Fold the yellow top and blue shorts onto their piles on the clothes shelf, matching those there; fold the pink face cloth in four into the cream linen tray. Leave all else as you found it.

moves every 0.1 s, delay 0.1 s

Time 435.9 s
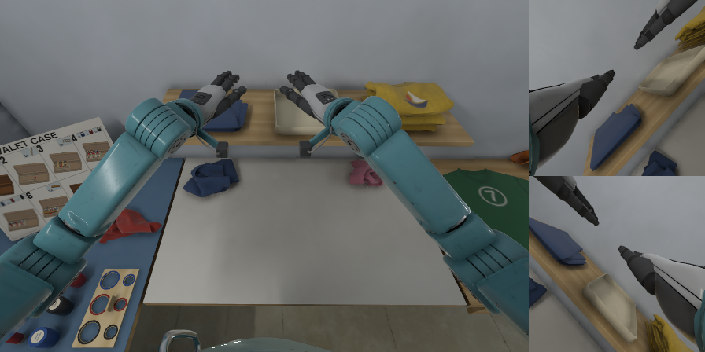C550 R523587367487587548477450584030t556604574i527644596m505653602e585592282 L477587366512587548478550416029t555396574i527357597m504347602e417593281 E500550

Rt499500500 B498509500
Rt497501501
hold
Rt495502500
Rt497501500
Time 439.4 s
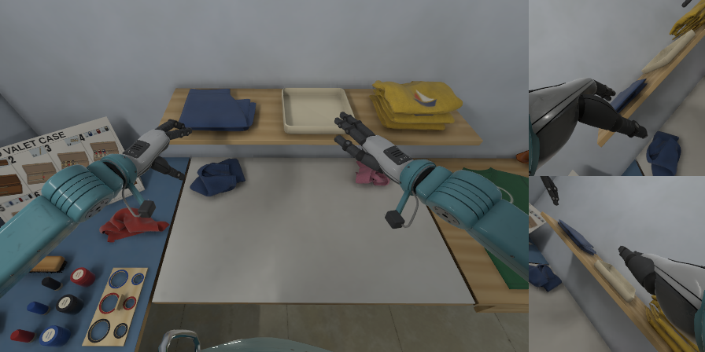C550 R550602346476582552465443574030t556604574i527644596m505653602e618586248 L450602351520582554472557423092t535496626i522388622m504388624e388591251 E500550

Lt492506498
Rt504498502i500498503
Rt520479513i498489512m500492507
Rt520450532i496479519m500481515
Rt495423544i495472521m499468519
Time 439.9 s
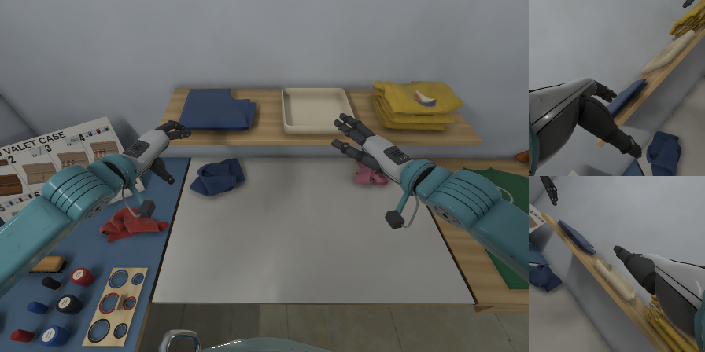C550 R550602346476582552465443574035t569592582i526637604m505648607e618586248 L450602351520582554472557423096t515512623i521394624m504393626e388591251 E500550

Rt451410538i496474516m499469515
Rt446436520i498482509m500473508
Rt459464503
Rt482483496
Rt491491497
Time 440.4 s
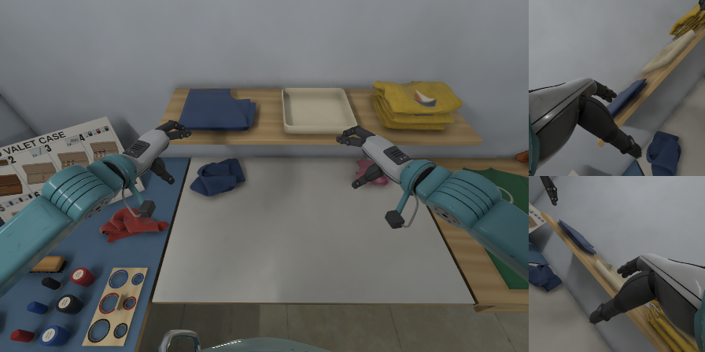C550 R550602346476582552465443574096t524497626i521607624m504608625e618586248 L450602351520582554472557423096t515512623i521394624m504393626e388591251 E500550

R500502500 L500502500
R500507500t499498500e499507499 L500507500e501508499
R500513500t500499500e499515499 L500513500e502516499
R500518500e498522500 L500519500e502523499
R500523500e498525499 L500523500e503526499
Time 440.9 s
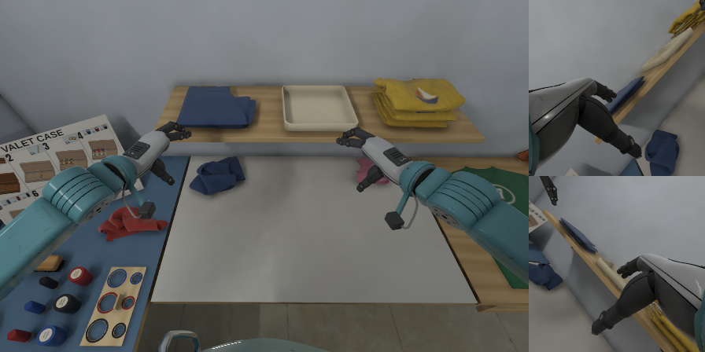C550 R550602345476582552465443574096t516487623i521606624m504607625e617585248 L450602350520582554472557423096t515512623i521394624m504393626e388591251 E500550

R500528500e497527498 L500527500e504528498
R500527500e497526498 L500526500e504527498
R500523500e498524499 L500524500e502525499
R500521500e499523500 L500522500e501523500
R500522500e499523500 L500521500e501523500
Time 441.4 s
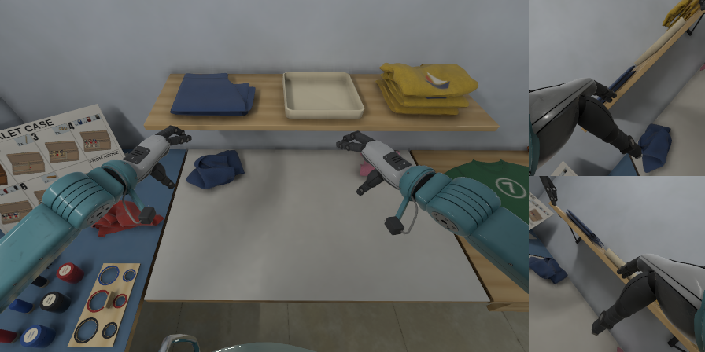C550 R550604344476582552465443574096t516487623i521606624m504607625e616587246 L450604349520582554472557423096t515512623i521394624m504393626e390593248 E500550

R500523500e499523500 L500521500e502524500
R500522500e499523500 L500522500e502524500
R500520501e500522501 L500521500e501523501
R500520501e500522501 L500520501e501523501
R500520500e500522501 L500521501e501523501
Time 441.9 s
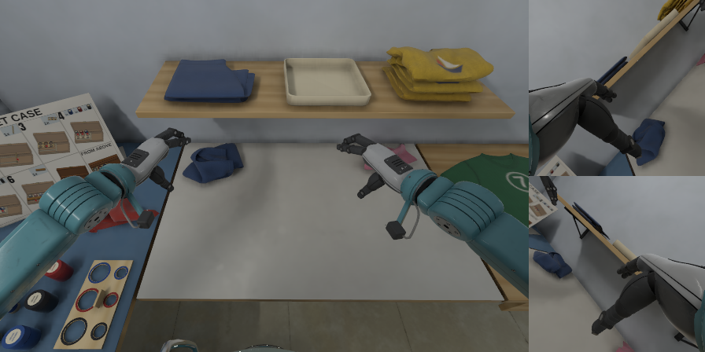C550 R550604342476582552465443574096t516487623i521606624m504607625e616589244 L450604347520582554472557423096t515512623i521394624m504393626e390595246 E500550

R500522500e499523500 L500522500e501523500
R500522500e499523500 L500522499e501523500
R500521500e499523500 L500521500e501524500
R500521500e499523500 L500521500e501524500
R500520500e500523500 L500519500e501523501
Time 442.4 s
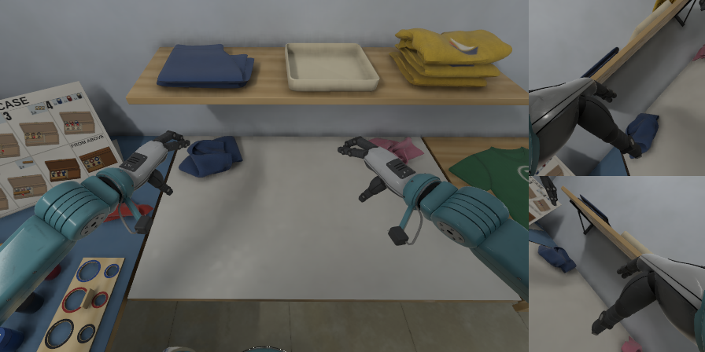C550 R550603339476582552465443574096t516487623i521606624m504607625e616589241 L450604344520582554472557423096t515512623i521394624m504393626e391595243 E500550

R500515499e501522502 L500515500e500522502
R500509499e501516502 L500509500e501517502
hold
R500500500
hold
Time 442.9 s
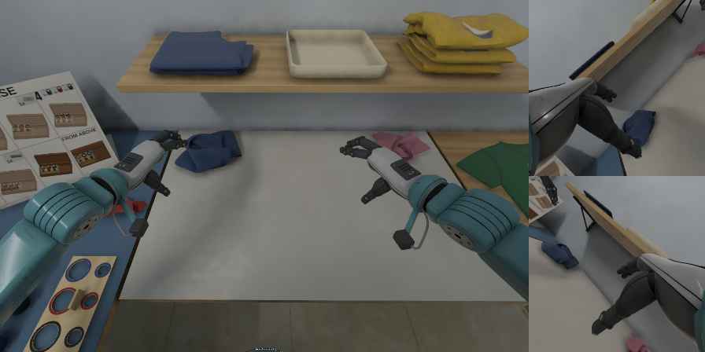C550 R550601337476582552465443574096t516487623i521606624m504607625e616590239 L450601342520582554472557423096t515512623i521394624m504393626e391596241 E500550

hold
hold
hold
R500500500 B504497500
B515490500
B527482500
